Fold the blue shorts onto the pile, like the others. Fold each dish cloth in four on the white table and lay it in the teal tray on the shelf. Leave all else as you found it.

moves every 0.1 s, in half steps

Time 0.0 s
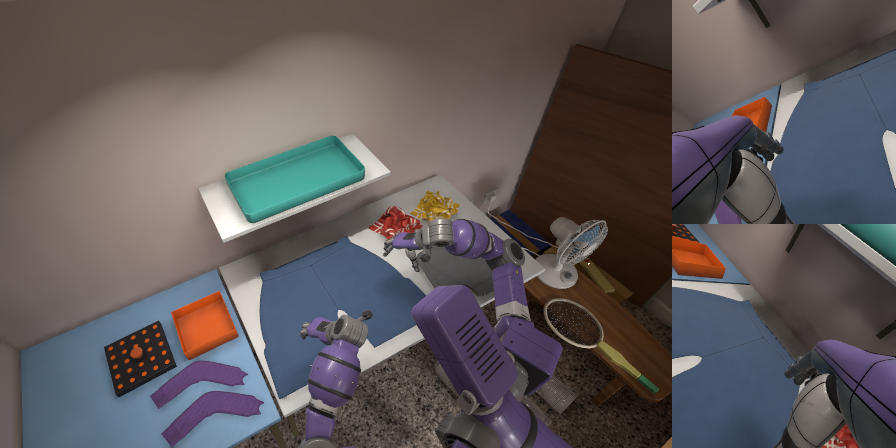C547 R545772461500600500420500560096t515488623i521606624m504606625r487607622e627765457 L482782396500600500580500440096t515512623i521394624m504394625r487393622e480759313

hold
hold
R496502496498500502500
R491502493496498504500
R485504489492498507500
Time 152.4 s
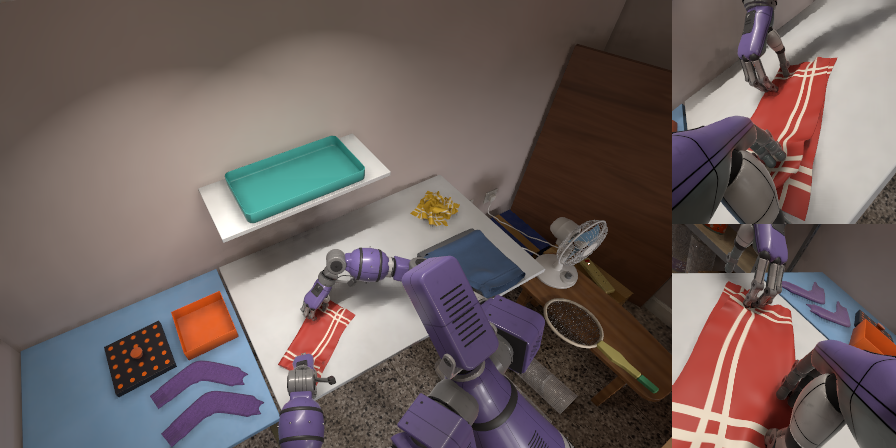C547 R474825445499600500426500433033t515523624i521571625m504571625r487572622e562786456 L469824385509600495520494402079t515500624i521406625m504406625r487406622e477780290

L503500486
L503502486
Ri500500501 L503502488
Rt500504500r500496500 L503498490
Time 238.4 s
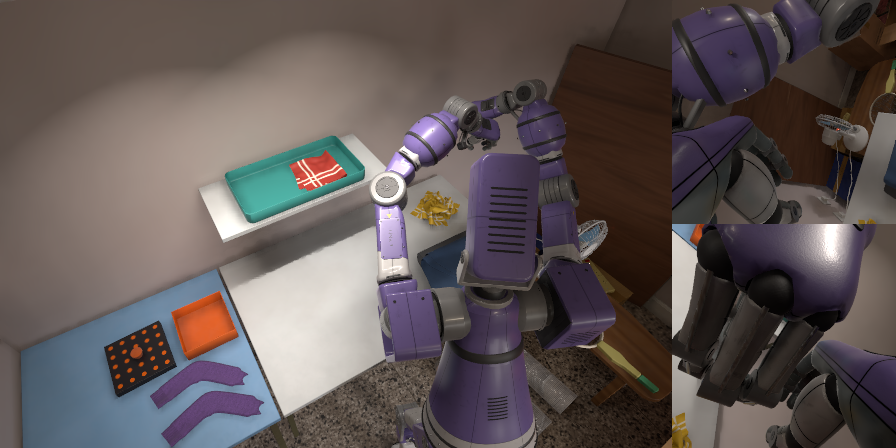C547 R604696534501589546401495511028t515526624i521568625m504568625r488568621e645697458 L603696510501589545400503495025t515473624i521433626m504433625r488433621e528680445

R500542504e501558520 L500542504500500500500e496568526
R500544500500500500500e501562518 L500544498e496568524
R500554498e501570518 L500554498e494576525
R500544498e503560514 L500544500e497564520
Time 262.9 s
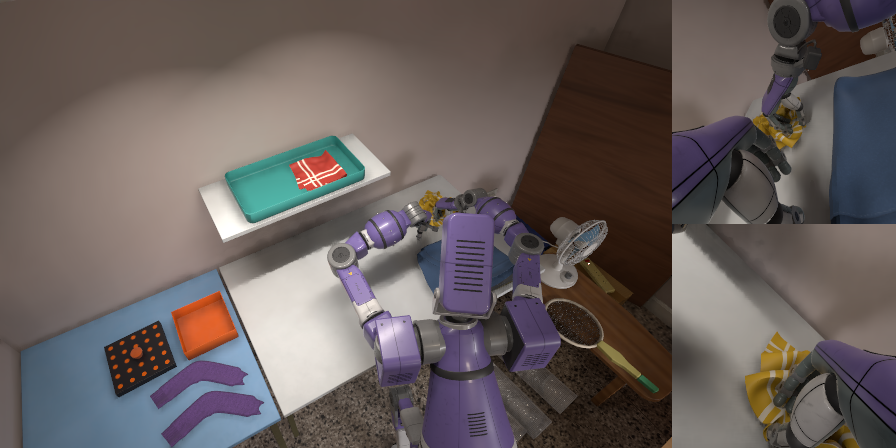C547 R602825554498600502427497568018t515529625i521560626m504562625r488561622e651775470 L573800516500600501453501412036t515479625i521428625m504428625r488428621e497766457

Rt500506499i500493499r500495500
Rt500506500i500493500m500495500r500495500
Rt500506500i500494500m500495500r500495500
Ri500494499m500495500r500495500
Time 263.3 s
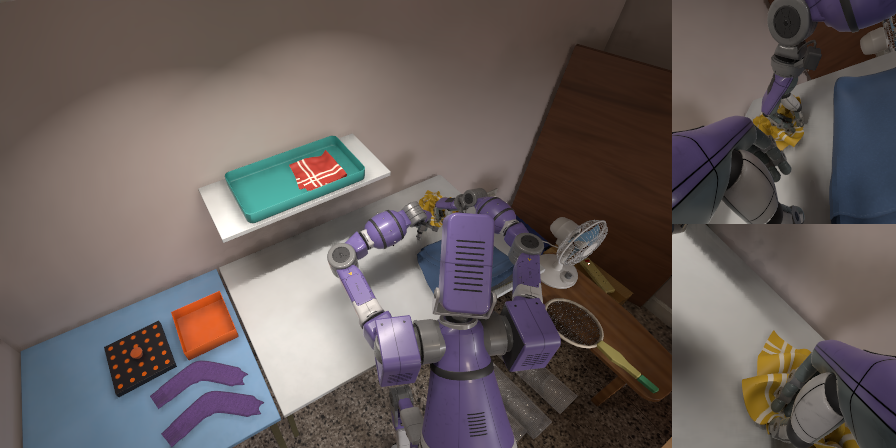C547 R602825554498600502427497568006t515534625i522554626m504556625r488555622e651775470 L573800516500600501453501412036t515479625i521428625m504428625r488428621e497766457

Rt500506500i500493498m500495500r500495500
Rt500507499m500495500r500495500
Rt501507499m500495500r500495500
Rt501502499m500494500r500496500
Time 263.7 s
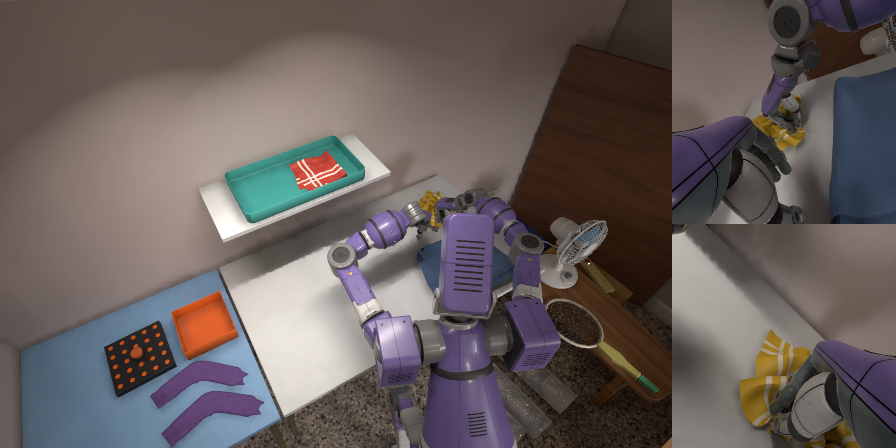C547 R602825554498600502427497568000t514537625i522551626m504551626r488550622e651775470 L573800516500600501453501412036t515479625i521428625m504428625r488428621e497766457

Rt501512496i498494497m500497498
Rt503527489i497485494m500494496
Rt505539480i497478489m501492494
Rt507540478i498475487m501492495
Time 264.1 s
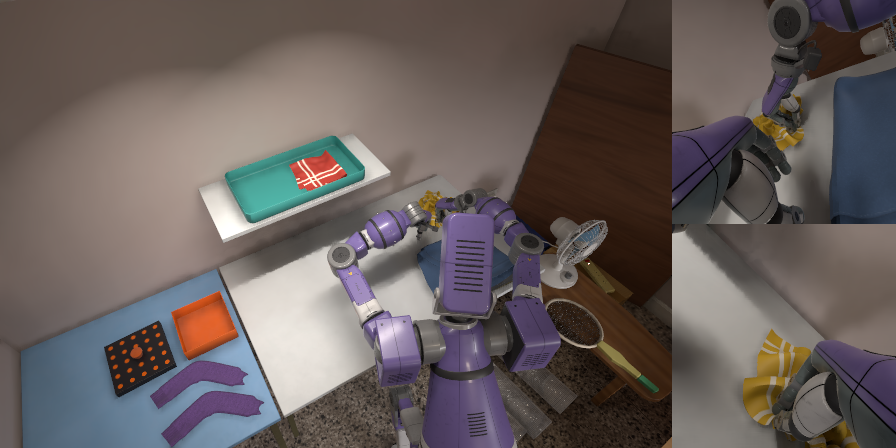C547 R602825553498600502427498568000t513544623i519548625m504548624r488547622e651775470 L573801516500600501453501412036t515479625i521428625m504428625r488428621e497766457

Rt507534480
Rt507532481
Ri497479489
hold
hold
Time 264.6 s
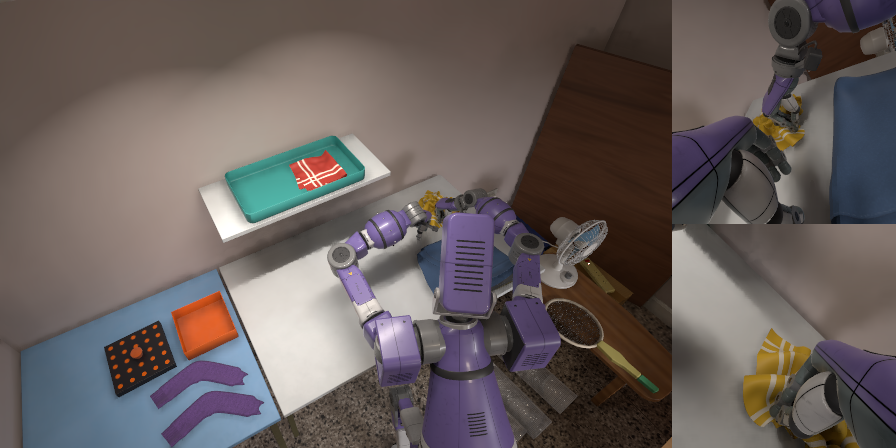C547 R602825554498600502427497568000t513546622i522547625m505549624r488547622e651775470 L574800516500600501453501412036t515479625i521428625m504428625r488428621e497766457

hold
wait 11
R500486500
R502466498
R502452498
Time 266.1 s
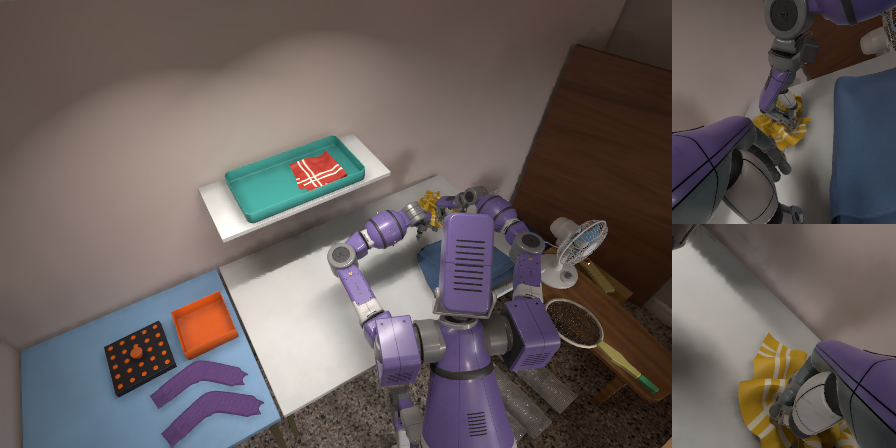C547 R603821553498600502427498568000t513547622i522547625m505550625r488547622e652774470 L573801516500600501453500412036t515479625i521428625m504428625r488428621e497766457

R504452496
R507454491
R511456487e518472495
R513454483t506527485i497485491m500491495r500504500e525468486
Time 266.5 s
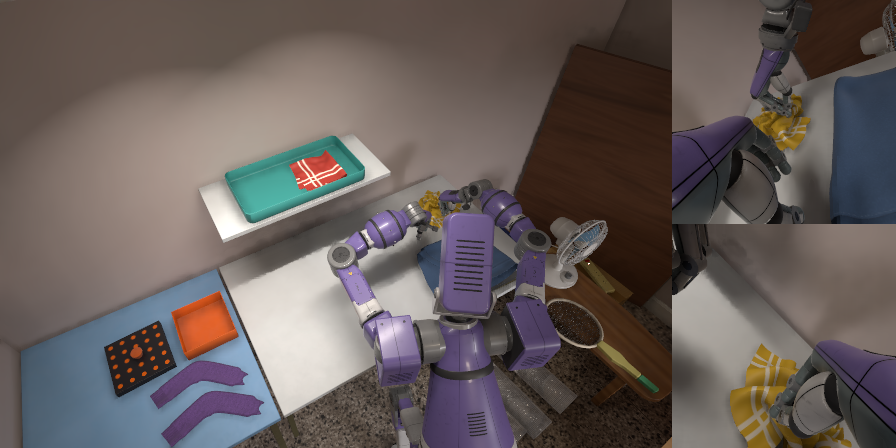C547 R604813552498600502427497568000t513547622i522547624m505550625r488547622e654769469 L574801516500600501453500412036t515479625i521428625m504428625r488428621e497766457

R514458477
R516466475
R518472473498502500500t505524487i498486493m499492496
R518480471498504500500t503515492i499490496m499494498
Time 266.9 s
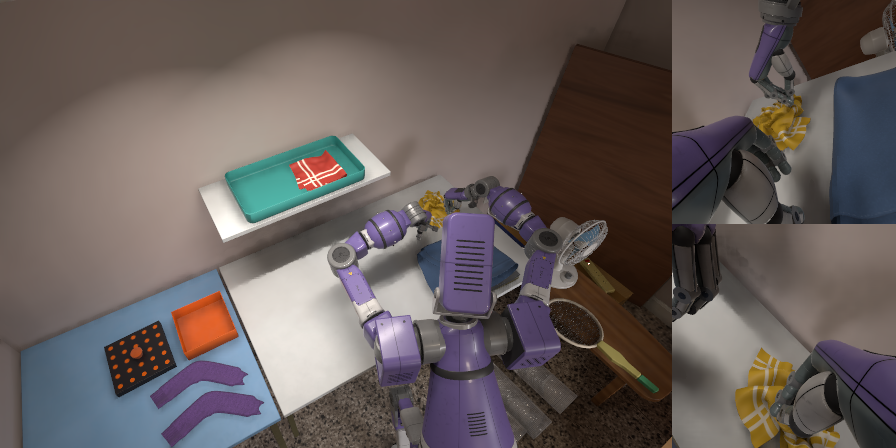C547 R608804546498600501428498569000t512548622i520549625m503551625r488551622e661765466 L573801516500600501453500412036t515479625i521428625m504428625r488428621e497766457

R520484466500506500500t502507496i500495498m499497499
R521488464500508500500t502498499i502499500m500500501
R523488460498508500500t500494501i498503501m500501500
R523492458498506500500i499502501
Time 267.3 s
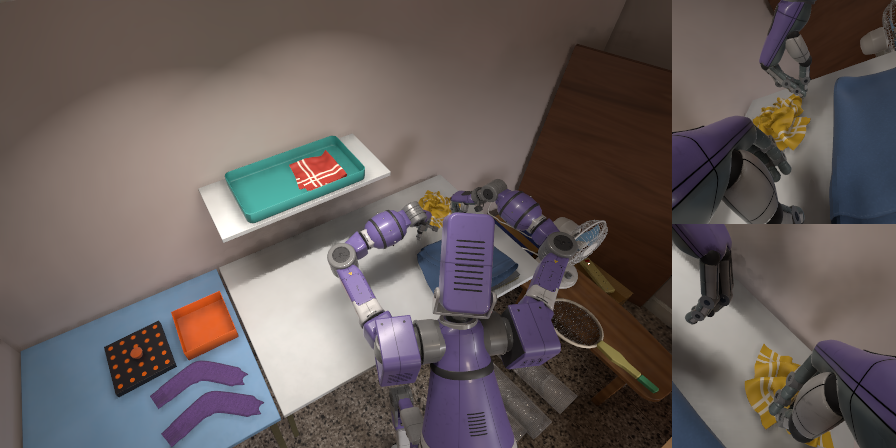C547 R612802539498600502431498572000t513546621i523549625m503551626r488551622e670763460 L574801516500600501453501412036t515479625i521428625m504428625r488428621e497766457

R523496458498506498500
R514498473
hold
Rm500499500
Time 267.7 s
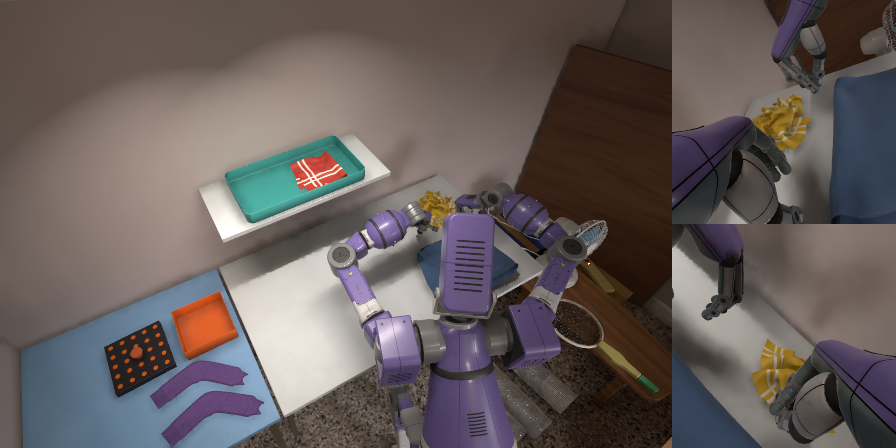C547 R615801533499600501433499574000t513544622i523550626m503552626r488551622e675763456 L574801516500600501453501412036t515479625i521428625m504428625r488428621e497766457

R500500500
R498500502i501500500
R491502517500494502500t500494501i501506501m500504500r500505500
R482504531500486502500t500485502i501514502m500511501r500511500
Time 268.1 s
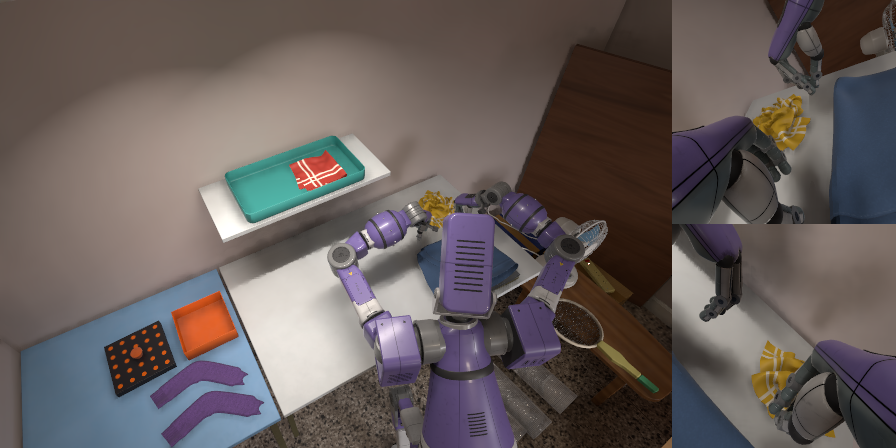C547 R614801536498600501431498572000t513541622i523552626m503553626r488553622e674763457 L574800516500600501453501412036t515479625i521428625m504428625r488428621e497766457

R479508538502480502500t500480502i501519502m500517501r500515500
R481510536502480500500t501484501i500518501m501513500r500510500e460502527
R482510533502482500500i499508498m501510499r500510500
R482512531502482502500i499508498
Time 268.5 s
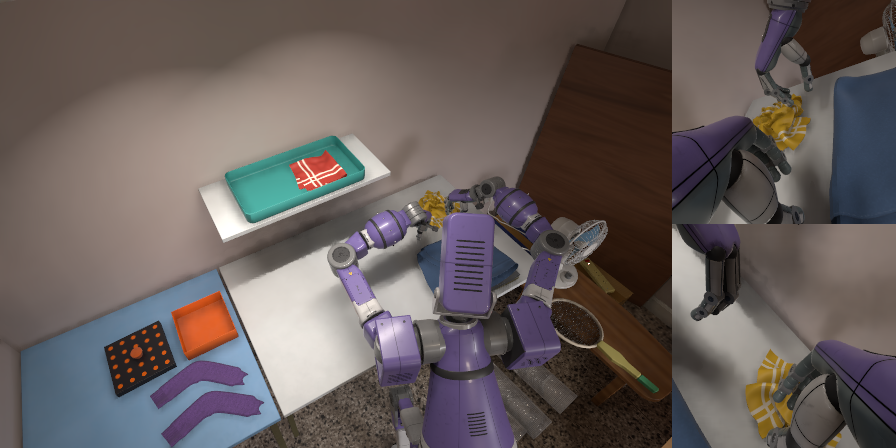C547 R610803542498600501422498563029t513524624i523567628m503568626r488566622e665764464 L574801516500600501453501412036t515479625i521428625m504428625r488428621e497766457

R482518527500482502500t501499500i499504498
R484518527500484502500
R484524527502484500500i499500499
R484528525502484500500t501501501m501499500
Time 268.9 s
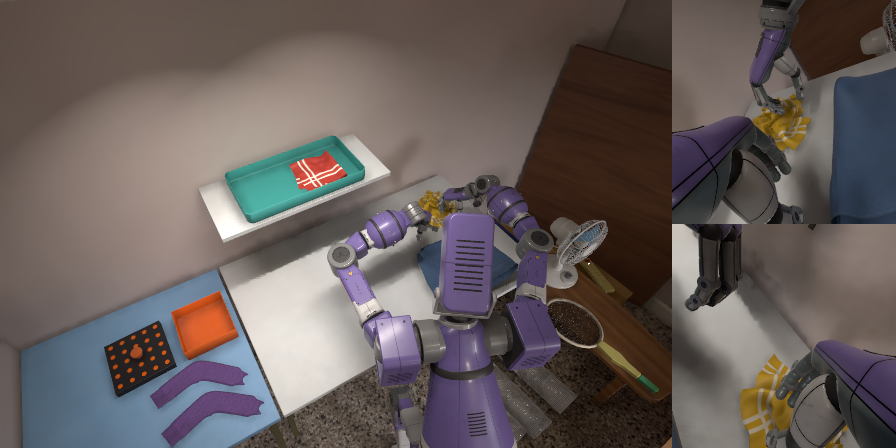C547 R606808549497600502414496551033t514523624i522571626m503571626r488570622e655767469 L574801516500600501453501412036t515479625i521428625m504428625r488428621e497766457

R483536521502484502500i499499500
R487536519502486502500
R493538513500490500500
R494538506500494500500
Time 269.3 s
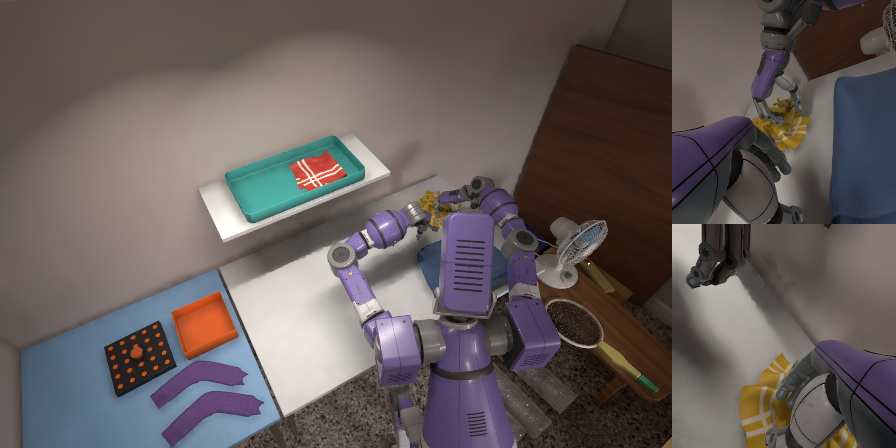C547 R603815552495600501410495543031t515523625i521570626m504570625r488570622e645772472 L573801516500600501453500412036t515479625i521428625m504428625r488428621e497766457

R498542502
R500542502
R500540502
R500538502
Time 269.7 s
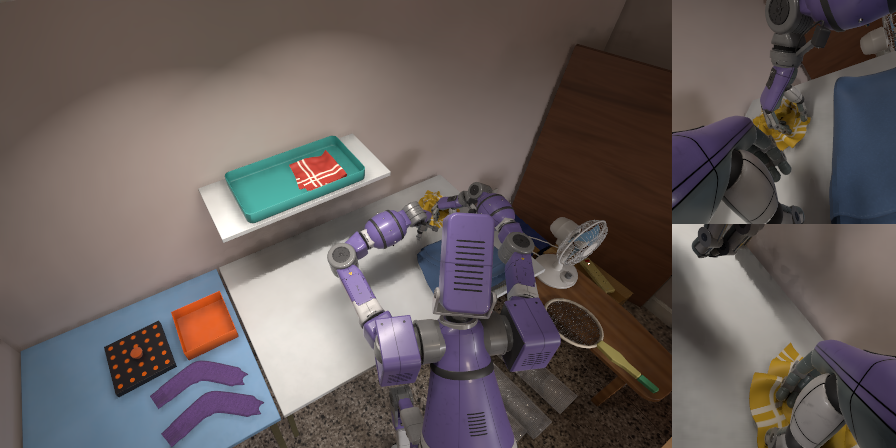C547 R603823552495600502410495543031t515524625i521570626m504570625r488570622e644776473 L574801516500600501453501412036t515479625i521428625m504428625r488428621e497766457

R500526500
hold
R500510500500498500500m499501500
hold
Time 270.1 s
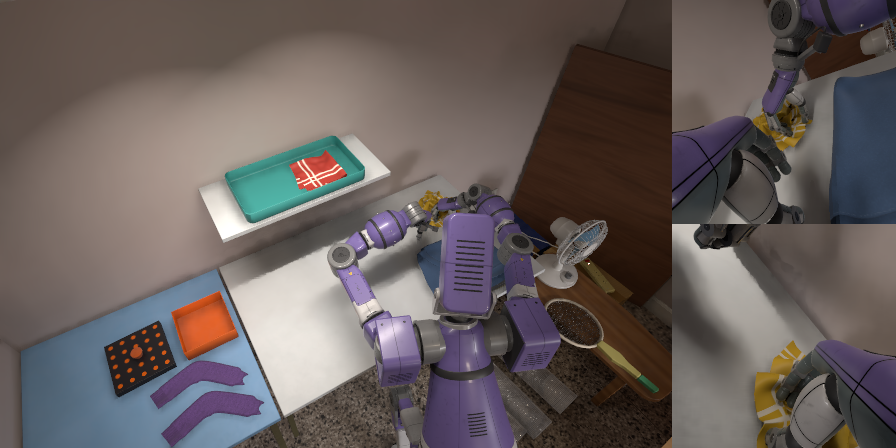C547 R603825552495600502409495542031t515523624i521570626m504570625r488571622e643777473 L574800516500600501453501412036t515479625i521428625m504428625r488428621e497766457

hold
R502510500t500503500i500496500m500497500r500497500
R504510500t500505500i500493500m500495500r500495500
R504510498r500495500
R504510498t500505500i500493499m500495500r500495500
